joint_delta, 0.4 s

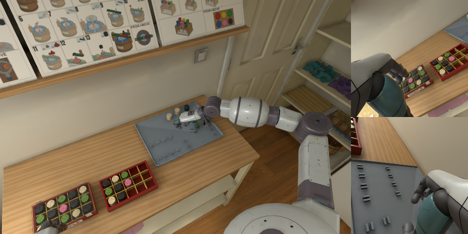R joints 135 54 -103 99 96 -45 -1, 813 -189 75, 4 4 -100, 71 71 5, 29, tips 24 24 133, 25 92 135, 9 55 93. L joints 98 115 -28 133 108 -76 30, 425 450 331, 0 -2 -100, -100 -1 0, 119, tips 21 14 152, 30 -130 154, 6 -130 154. Torso joints 323. Base. Camera 199 222 1024, 58 -32 -75, -47 -88 1

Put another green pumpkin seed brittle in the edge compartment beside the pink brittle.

R475533523415584472347499t500500500i500500499m500500500 L499500501499500499500500 B500500500
